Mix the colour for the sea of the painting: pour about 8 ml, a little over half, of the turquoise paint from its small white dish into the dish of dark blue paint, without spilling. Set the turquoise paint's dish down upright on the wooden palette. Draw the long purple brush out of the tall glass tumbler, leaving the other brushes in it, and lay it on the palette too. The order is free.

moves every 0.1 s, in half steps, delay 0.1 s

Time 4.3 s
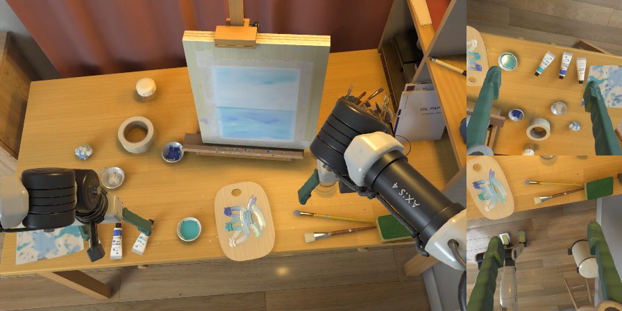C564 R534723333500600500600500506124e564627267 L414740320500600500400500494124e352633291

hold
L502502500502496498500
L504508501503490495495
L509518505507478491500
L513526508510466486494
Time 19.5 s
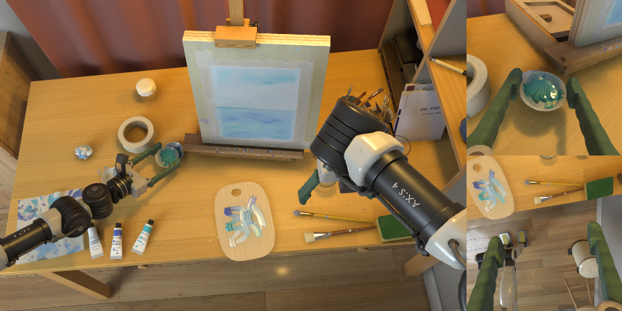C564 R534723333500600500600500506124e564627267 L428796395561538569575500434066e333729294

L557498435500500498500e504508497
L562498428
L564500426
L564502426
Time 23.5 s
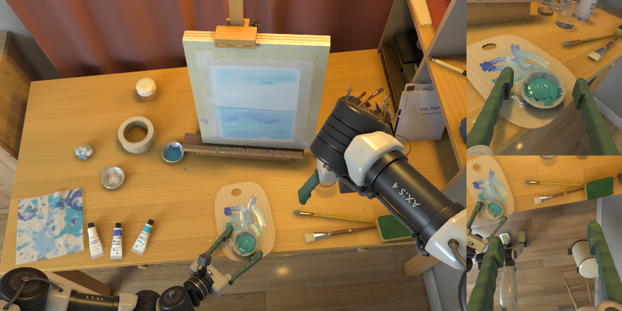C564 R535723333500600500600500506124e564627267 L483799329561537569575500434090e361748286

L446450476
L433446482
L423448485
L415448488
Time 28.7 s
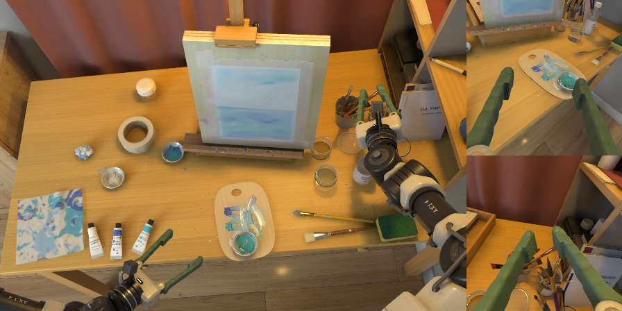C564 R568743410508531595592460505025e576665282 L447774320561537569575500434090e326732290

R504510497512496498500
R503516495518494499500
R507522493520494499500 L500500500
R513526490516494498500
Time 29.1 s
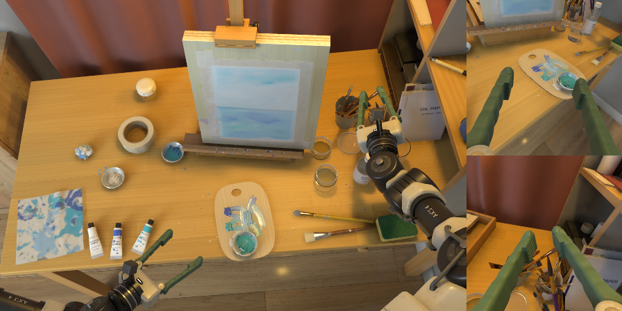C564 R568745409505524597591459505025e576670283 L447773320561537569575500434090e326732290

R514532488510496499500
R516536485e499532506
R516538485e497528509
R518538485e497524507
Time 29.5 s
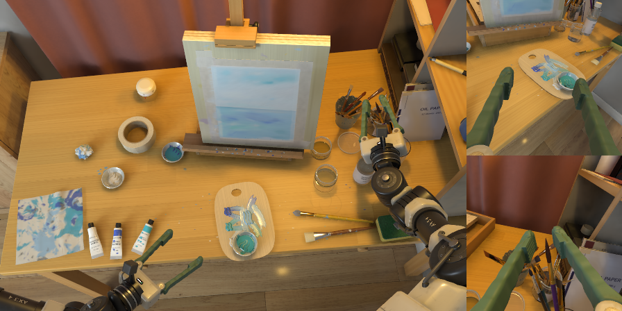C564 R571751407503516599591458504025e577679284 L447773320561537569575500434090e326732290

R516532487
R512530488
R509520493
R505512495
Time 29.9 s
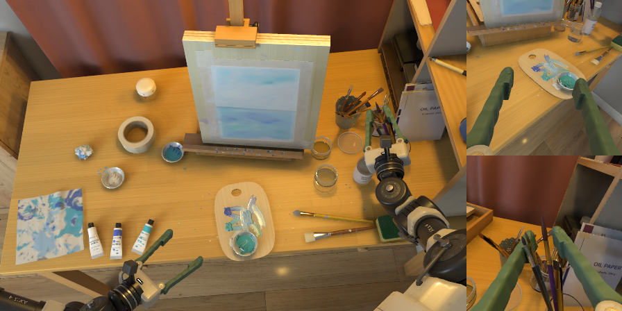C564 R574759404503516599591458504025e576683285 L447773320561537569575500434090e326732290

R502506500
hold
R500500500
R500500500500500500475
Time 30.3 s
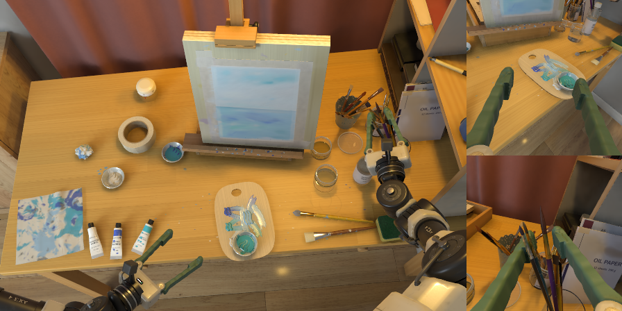C564 R575760404503516599591458504025e576685285 L447773320561537569575500434090e326732290

hold
R500500500
hold
hold
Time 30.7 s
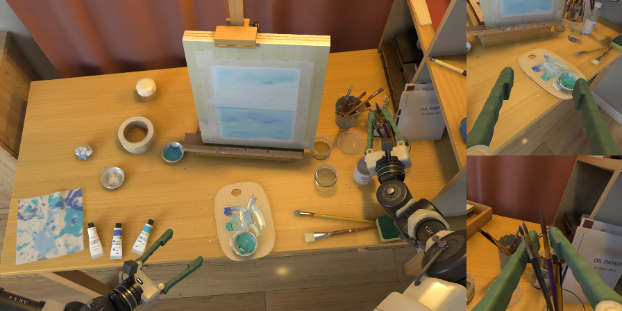C564 R575760404503516599591458504008e576685285 L447773320561537569575500434090e326732290

hold
hold
hold
hold
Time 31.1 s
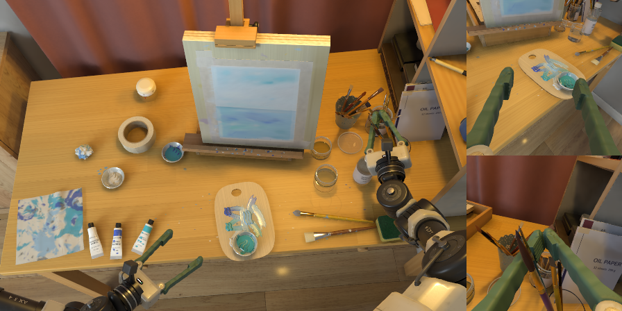C564 R575760403503516599591458504000e576685285 L447773320561537569575500434090e326732290

hold
R500500500500500500518
hold
hold
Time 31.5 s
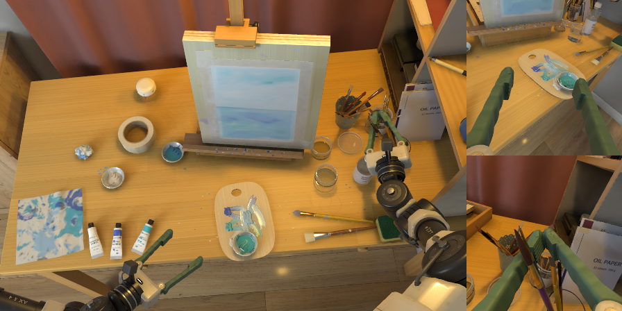C564 R575760404503516599591458504000e576685285 L447773320561537569575500434090e326732290

hold
hold
hold
R498500500
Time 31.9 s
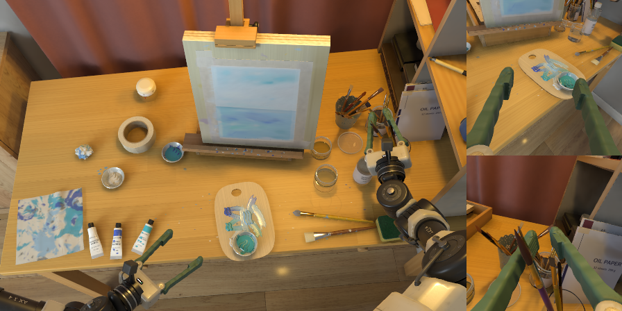C564 R575760404503516599591458504018e576685285 L447773320561537569575500434090e326732290

R494498499502498500500
R488496498504494499508
R481492497506490499500
R477490493508486501512
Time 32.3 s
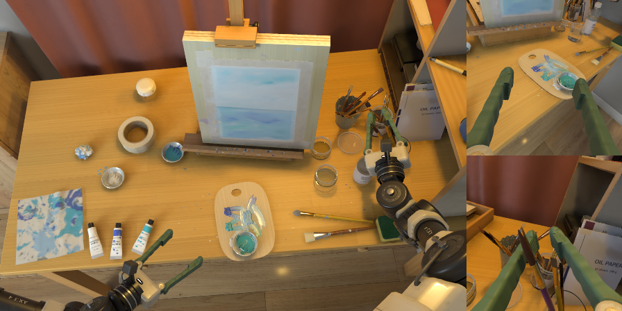C564 R574760403501514599591458505018e576685285 L447773320561537569575500434090e326732290

R478488485508482501500
R482490476510480499500
R490494471510480499500
R498498470510482501500
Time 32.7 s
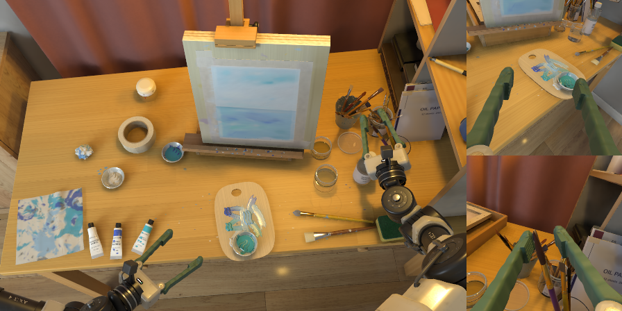C564 R569757400489509599589457513030e577688284 L447773320561537569575500434090e326732290

R504500469510482501500
R504504469510484499500
R506506473508486499500
R505506477508488501500
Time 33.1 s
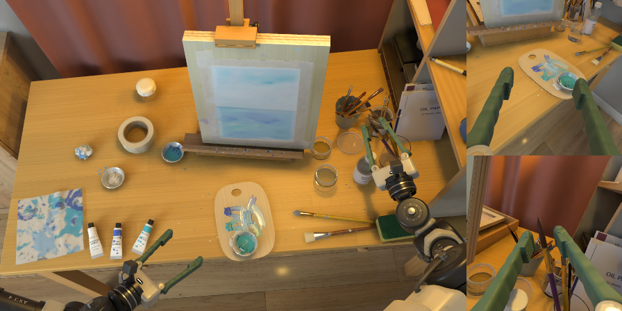C564 R570758394477502597587456522030e579694282 L447773320561537569575500434090e326732290

R503506481506490501500
R502506490
R501502496502498500500
hold
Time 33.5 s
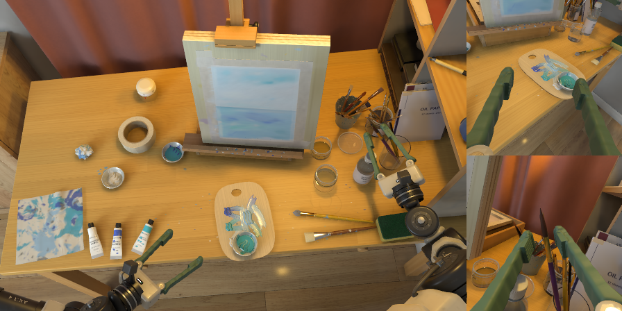C564 R570759390470498595585455526030e579699281 L447773320561537569575500434090e326732290

hold
R500500502500500500490
R502498502500500500476
R502498502
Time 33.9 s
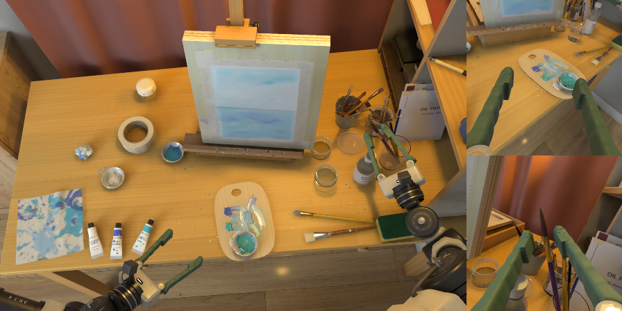C564 R571759390470498595585455526030e579700281 L447773320561537569575500434090e326732290

hold
hold
hold
hold
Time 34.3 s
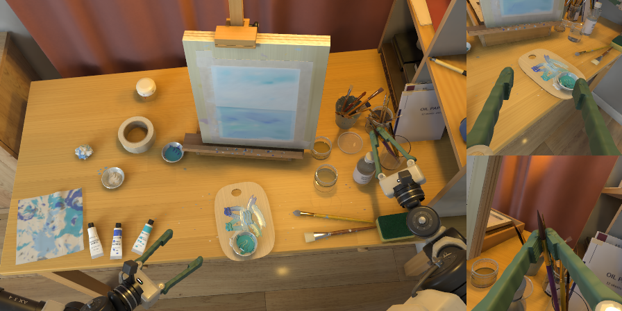C564 R571759390470498595585455526002e579700281 L447773320561537569575500434090e326732290

R500500500500500500520
hold
hold
hold
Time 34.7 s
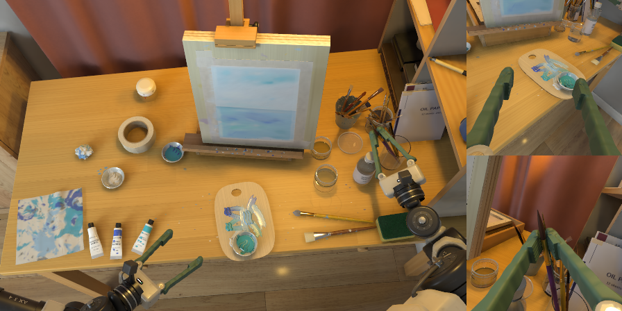C564 R571759390470498595585455526008e579700281 L447773320561537569575500434090e326732290

hold
hold
R500502500498502500500
R500502500494504499500
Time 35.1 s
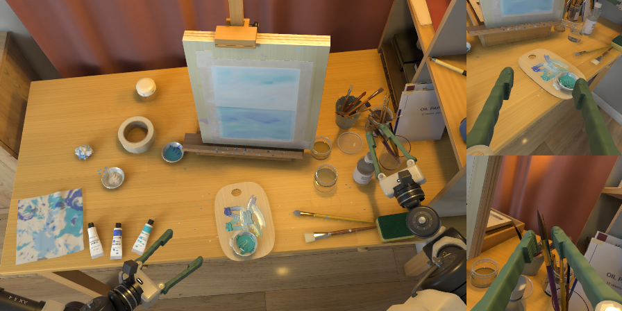C564 R571759390470498595585455526022e579700281 L447773320561537569575500434090e326732290

R502502500490510498500
R504500497483516494500e510436497
R503502495479518493500
R503504493477520493500
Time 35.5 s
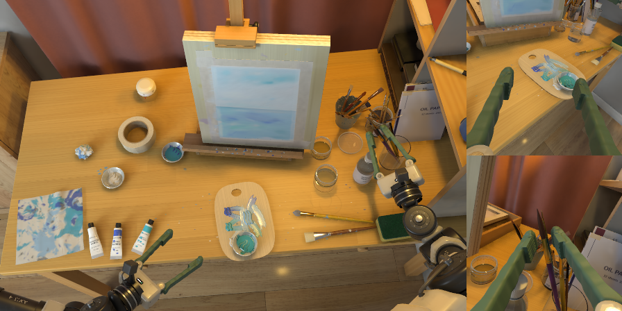C564 R571759390477505597586455523022e580692280 L447773320561537570575500434090e326732290

R503506493475522494500
R505506493474522492500
R505504495474522492500
R503504495475522494500e488434500
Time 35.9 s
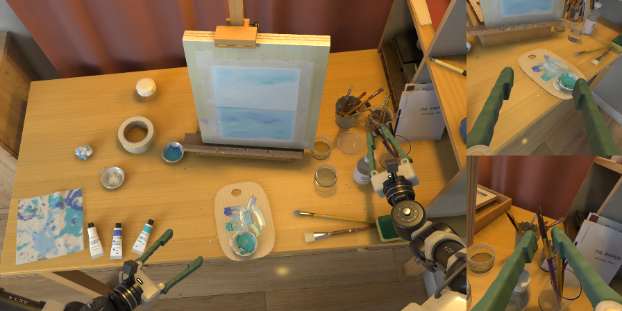C564 R572760389493523597587454517022e582677277 L447773320561537570575500434090e326732290

R501502496479518495500
R503502495485512496500
R504502497491508497500
hold
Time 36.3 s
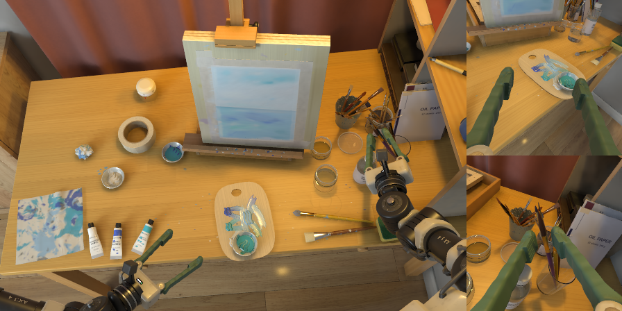C564 R573761387506537593587453513022e580666277 L447773320561537569575500434090e326732290

hold
hold
hold
R500500500500500500478
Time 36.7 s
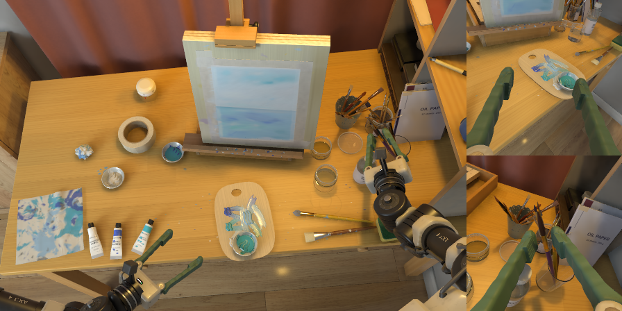C564 R573761387508538592587452512022e579665277 L447773320561537569575500434090e326732290

hold
hold
hold
hold
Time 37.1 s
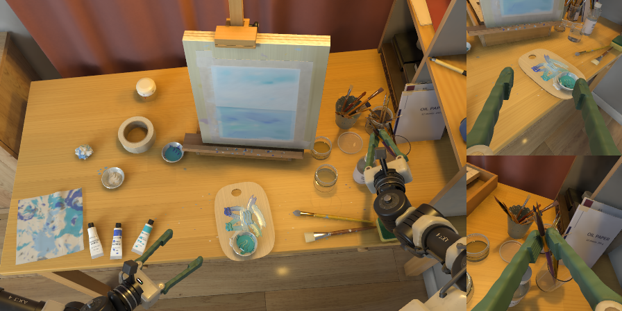C564 R573761387508538592587452512006e579665277 L447773320561537569575500434090e326732290

hold
hold
hold
R496496499
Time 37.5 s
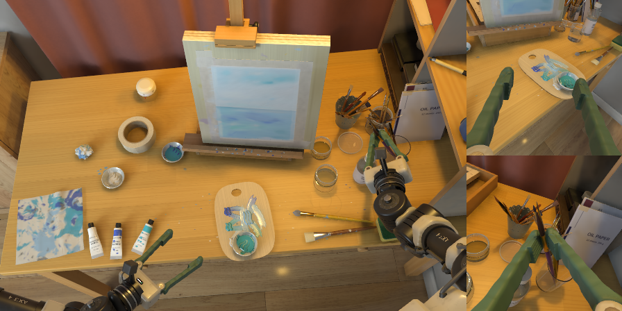C564 R573761387508538592587452512005e579665277 L447773320561537569575500434090e326732290

R494488499
R488476498
R482464499
R473452498e494460489
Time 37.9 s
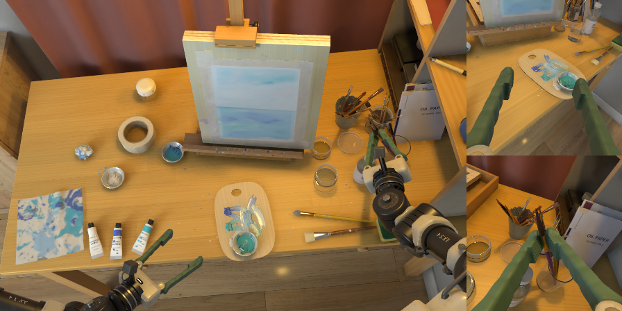C564 R571758387508538592587452512005e580664276 L447773320561537569575500434090e326732290

R467442499e492452487
R463434497e493450481
R461428498e491444477
R461426496499498496500e485442480
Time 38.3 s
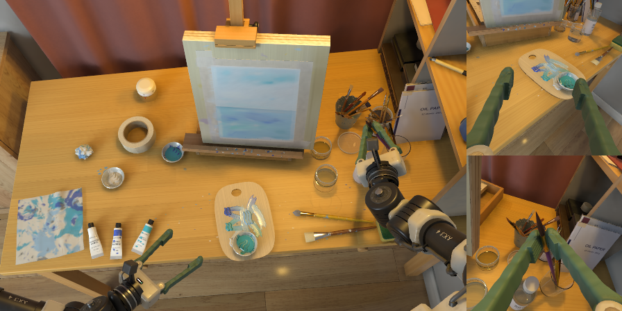C564 R565746387508538592587452512005e579654273 L447773320561537569575500434090e326732290

R459428494499496492500e481440481
R462444489497492480500
R468460487495486468500e485460484
R475478483493478453500e494474485
